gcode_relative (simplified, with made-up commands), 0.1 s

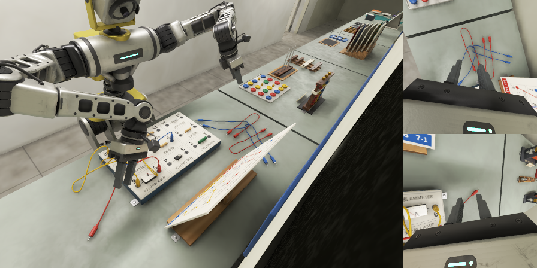R 416 -257 940, 27 -54 -79, 18 -78 60, 31. L 378 329 1060, 24 41 -88, 86 -50 0, 37. Base. Camera 779 -411 1470, -44 60 -67, 74 66 11

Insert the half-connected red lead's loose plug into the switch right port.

T1 G91 G1 X-0.8 Y-9.4 Z-3.3 A1.7 B-4.4 C-4.8 S30.8
